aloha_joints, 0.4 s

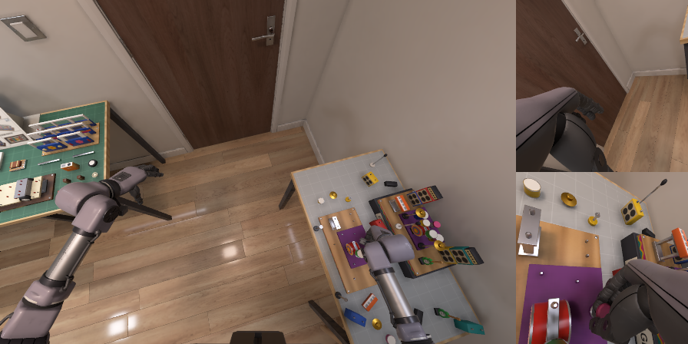R joints -30 28 105 7 -65 36, 233 -453 852, -39 -1 -92, 84 -42 -35, 9, tips 15 32 124, 21 56 125, 5 56 125, -12 43 56, -28 40 51. L joints -15 50 120 47 -58 1, 420 392 1031, 0 0 -100, -93 37 0, 96, tips 15 12 123, 26 -105 124, 5 -106 125, -16 -106 122, -40 -102 103. Torso joints 780. Base. Head 0 69. Camera 216 0 1707, 36 0 -93, 0 -100 0
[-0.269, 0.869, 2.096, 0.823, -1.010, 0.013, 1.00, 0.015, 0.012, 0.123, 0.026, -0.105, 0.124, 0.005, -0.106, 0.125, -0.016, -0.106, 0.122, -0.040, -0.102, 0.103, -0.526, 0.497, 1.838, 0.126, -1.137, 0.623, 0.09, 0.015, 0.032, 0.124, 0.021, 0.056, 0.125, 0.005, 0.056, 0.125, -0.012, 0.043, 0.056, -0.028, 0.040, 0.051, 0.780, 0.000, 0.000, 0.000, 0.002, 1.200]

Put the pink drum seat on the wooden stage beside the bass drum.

[-0.269, 0.869, 2.097, 0.823, -1.009, 0.013, 1.00, 0.015, 0.012, 0.123, 0.026, -0.105, 0.124, 0.005, -0.106, 0.125, -0.016, -0.106, 0.122, -0.040, -0.102, 0.103, -0.526, 0.497, 1.837, 0.126, -1.137, 0.623, 0.12, 0.015, 0.031, 0.124, 0.021, 0.058, 0.125, 0.005, 0.057, 0.125, -0.012, 0.042, 0.056, -0.027, 0.040, 0.051, 0.780, 0.000, 0.000, 0.000, 0.002, 1.200]
